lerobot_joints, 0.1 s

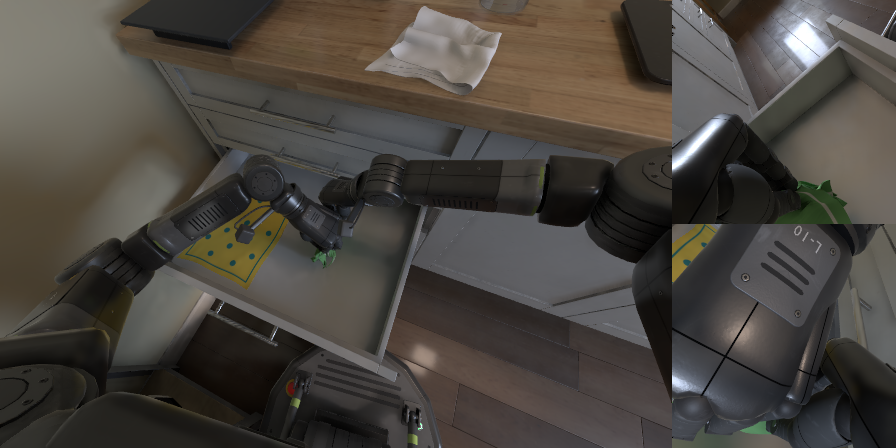R joints 98 10 -108 88 68 -35 20, 500 124 614, 0 0 -100, 35 94 0, 0, tips 14 36 125, 20 50 125, 4 51 127, -13 47 122, -28 49 109. L joints 49 45 -45 112 85 -78 -56, 409 135 614, 0 -1 -100, 23 97 -1, 0, tips 13 -36 126, 17 -50 125, 3 -51 126, -13 -47 121, -27 -49 109. Torso joints 110. Base. Head 14 46. Camera 211 21 1154, 44 17 -88, 23 -97 -7
{"right_j1.pos": 98.0, "right_j2.pos": 9.5, "right_j3.pos": -107.8, "right_j4.pos": 88.3, "right_j5.pos": 68.5, "right_j6.pos": -34.8, "right_j7.pos": 20.2, "right_grip.pos": 0, "right_thumb_x.pos": 14.3, "right_thumb_y.pos": 36.0, "right_thumb_z.pos": 125.4, "right_index_x.pos": 19.8, "right_index_y.pos": 49.7, "right_index_z.pos": 125.4, "right_middle_x.pos": 4.3, "right_middle_y.pos": 50.6, "right_middle_z.pos": 126.5, "right_ring_x.pos": -12.7, "right_ring_y.pos": 46.9, "right_ring_z.pos": 121.9, "right_little_x.pos": -27.9, "right_little_y.pos": 48.5, "right_little_z.pos": 109.4, "left_j1.pos": 48.5, "left_j2.pos": 45.0, "left_j3.pos": -45.4, "left_j4.pos": 111.7, "left_j5.pos": 84.5, "left_j6.pos": -78.1, "left_j7.pos": -56.2, "left_grip.pos": 0, "left_thumb_x.pos": 12.6, "left_thumb_y.pos": -35.7, "left_thumb_z.pos": 125.6, "left_index_x.pos": 17.1, "left_index_y.pos": -49.6, "left_index_z.pos": 125.0, "left_middle_x.pos": 2.8, "left_middle_y.pos": -51.1, "left_middle_z.pos": 125.7, "left_ring_x.pos": -12.8, "left_ring_y.pos": -46.6, "left_ring_z.pos": 121.2, "left_little_x.pos": -27.1, "left_little_y.pos": -48.6, "left_little_z.pos": 109.4, "t1.pos": 110.1, "forward.pos": 0.0, "left.pos": 0.0, "turn_left.pos": 0.0, "pan.pos": 14.0, "tilt.pos": 46.1}

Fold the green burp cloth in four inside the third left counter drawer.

{"right_j1.pos": 99.3, "right_j2.pos": 7.5, "right_j3.pos": -107.9, "right_j4.pos": 87.2, "right_j5.pos": 69.4, "right_j6.pos": -35.3, "right_j7.pos": 21.6, "right_grip.pos": 0, "right_thumb_x.pos": 17.7, "right_thumb_y.pos": 62.5, "right_thumb_z.pos": 114.7, "right_index_x.pos": 19.3, "right_index_y.pos": 35.6, "right_index_z.pos": 119.6, "right_middle_x.pos": 4.6, "right_middle_y.pos": 42.2, "right_middle_z.pos": 122.1, "right_ring_x.pos": -12.7, "right_ring_y.pos": 47.7, "right_ring_z.pos": 121.9, "right_little_x.pos": -27.8, "right_little_y.pos": 48.5, "right_little_z.pos": 109.4, "left_j1.pos": 49.0, "left_j2.pos": 46.7, "left_j3.pos": -44.2, "left_j4.pos": 111.7, "left_j5.pos": 86.9, "left_j6.pos": -79.3, "left_j7.pos": -57.7, "left_grip.pos": 0, "left_thumb_x.pos": 17.2, "left_thumb_y.pos": -63.7, "left_thumb_z.pos": 114.9, "left_index_x.pos": 19.6, "left_index_y.pos": -35.6, "left_index_z.pos": 119.9, "left_middle_x.pos": 4.3, "left_middle_y.pos": -44.5, "left_middle_z.pos": 122.4, "left_ring_x.pos": -12.8, "left_ring_y.pos": -46.5, "left_ring_z.pos": 121.2, "left_little_x.pos": -27.1, "left_little_y.pos": -49.4, "left_little_z.pos": 109.4, "t1.pos": 109.5, "forward.pos": 0.0, "left.pos": 0.0, "turn_left.pos": 0.0, "pan.pos": 14.0, "tilt.pos": 46.1}
